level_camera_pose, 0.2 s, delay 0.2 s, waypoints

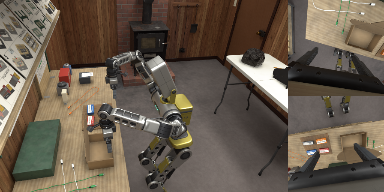R -177 811 1194, 0 100 0, 27 0 -96, 110. L -163 872 806, 0 100 0, -27 0 96, 110. Base. Camera 1214, 2 57 82, 100 -3 0
R456703549500600500527500404110 L459718452500600500473500596110 B500500500

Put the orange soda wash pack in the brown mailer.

R455706550
